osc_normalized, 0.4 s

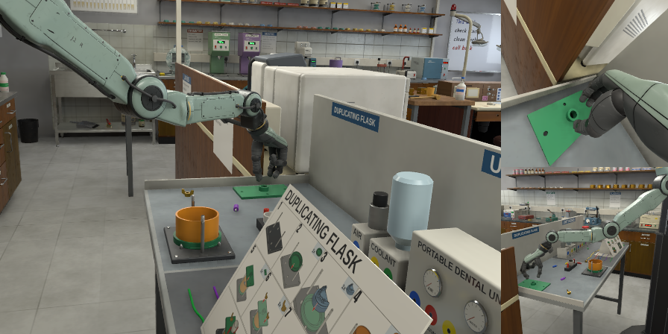R 781 -348 63, 0 0 -100, 90 -44 0, 43, tips 20 25 149, 31 87 150, 8 87 149, -13 49 80. Base. Camera -638 -717 465, 93 28 -25, 29 -96 3

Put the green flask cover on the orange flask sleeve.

[0.015, 0.034, -0.196, 0.000, 0.000, 0.000, 0.41, -0.001, 0.029, -0.003, 0.000, -0.032, 0.001, 0.000, -0.025, 0.001, 0.000, 0.000, 0.000, 0.000, 0.000, 0.000]
